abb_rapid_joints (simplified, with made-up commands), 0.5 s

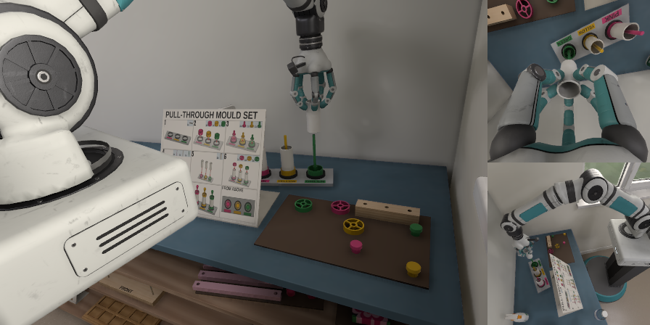R joints -9 54 64 0 62 -32, 739 106 244, 0 0 -100, 76 65 0, 33, tips 0 -25 146, 24 -8 146, 15 20 146, -14 20 146, -23 -8 146. Torso joints 684. Base. Camera -2 -375 495, 61 67 -42, 68 -72 -13
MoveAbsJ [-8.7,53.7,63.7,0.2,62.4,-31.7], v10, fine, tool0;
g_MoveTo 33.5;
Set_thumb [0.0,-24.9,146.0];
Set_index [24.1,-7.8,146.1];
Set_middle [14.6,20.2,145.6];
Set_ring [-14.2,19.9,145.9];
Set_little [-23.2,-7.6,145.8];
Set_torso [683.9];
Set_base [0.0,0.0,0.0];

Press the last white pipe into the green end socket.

MoveAbsJ [-8.8,60.8,62.9,0.2,56.1,-31.7], v200, fine, tool0;
g_MoveTo 19.0;
Set_thumb [0.0,-14.8,141.2];
Set_index [7.7,-2.4,137.6];
Set_middle [5.3,6.8,137.7];
Set_ring [-4.2,6.1,138.0];
Set_little [-7.8,-2.5,137.9];
